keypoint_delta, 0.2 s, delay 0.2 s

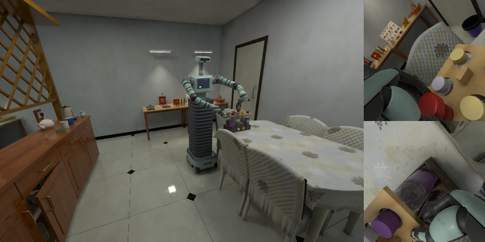R 549 465 1567, 95 0 32, 0 100 0, 2, tips 13 31 105, 18 45 106, 4 46 105. L 680 408 1610, -1 100 0, 10 0 -100, 34, tips 13 -16 105, 20 -62 105, 5 -62 105. Base. Camera 675, -1 31 95, 100 4 0

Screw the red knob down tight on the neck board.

R500500500500504500500495500t505527487i497478489m500493497 L499500500501499512501499485t500501500i500499500m500499500 B500500500
